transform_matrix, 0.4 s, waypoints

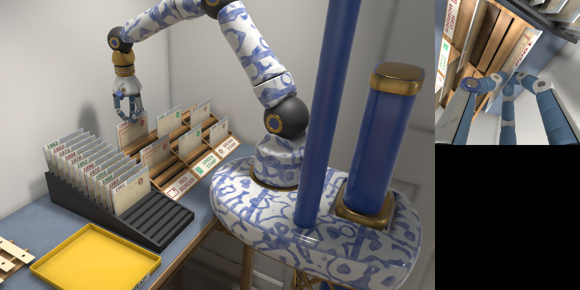R 569 8 213, -3 -4 -100, 100 -1 -2, 0, tips 0 -8 147, 6 5 146, -6 5 146. Base. Camera -192 815 704, 42 -77 -47, -87 -49 3
matrix: 0.010 1.000 -0.025 0.569 0.999 -0.011 -0.039 0.008 -0.039 -0.025 -0.999 0.213; gripper: 0.000; thumb: 0.000 -0.008 0.147; index: 0.006 0.005 0.146; middle: -0.006 0.005 0.146
base: 0.000 0.000 0.000

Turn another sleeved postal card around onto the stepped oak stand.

matrix: 0.004 0.996 0.084 0.572 1.000 -0.004 0.003 0.002 0.004 0.084 -0.996 0.202; thumb: 0.000 0.001 0.142; index: -0.003 -0.002 0.140; middle: 0.003 -0.002 0.140
